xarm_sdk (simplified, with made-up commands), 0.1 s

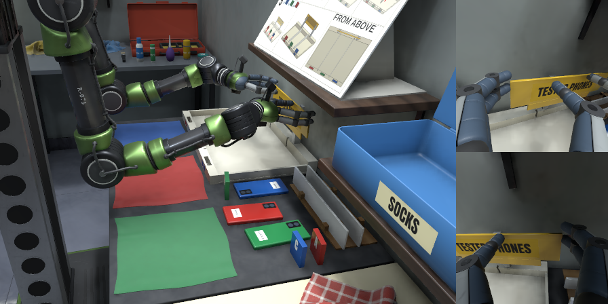R 661 -161 203, 99 10 -12, 10 -100 -1, 91, tips 0 -55 145, 12 53 147, -12 54 146. L 666 41 202, 91 -39 -13, -39 -92 5, 65, tips 0 41 146, 12 -41 146, -12 -41 147. Base. Camera 137 -1103 625, 28 84 -47, 95 -30 3
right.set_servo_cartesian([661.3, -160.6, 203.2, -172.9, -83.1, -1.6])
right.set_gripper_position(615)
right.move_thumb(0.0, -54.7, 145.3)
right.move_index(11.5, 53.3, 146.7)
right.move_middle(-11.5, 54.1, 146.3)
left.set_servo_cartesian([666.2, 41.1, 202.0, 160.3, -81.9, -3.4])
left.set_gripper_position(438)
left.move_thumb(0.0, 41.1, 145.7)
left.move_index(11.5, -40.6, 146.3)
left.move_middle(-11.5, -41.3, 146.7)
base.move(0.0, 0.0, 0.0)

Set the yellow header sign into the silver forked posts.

right.set_servo_cartesian([663.0, -121.9, 206.4, -170.1, -83.1, -3.7])
right.set_gripper_position(517)
right.move_thumb(0.0, -54.2, 145.3)
right.move_index(11.5, 53.3, 146.6)
right.move_middle(-11.5, 32.7, 146.2)
left.set_servo_cartesian([666.6, 72.9, 204.2, 158.8, -81.9, -2.4])
left.set_gripper_position(337)
left.move_thumb(0.0, 40.8, 145.7)
left.move_index(11.5, -40.5, 146.4)
left.move_middle(-11.5, -21.0, 144.4)
base.move(0.0, 0.1, 0.0)
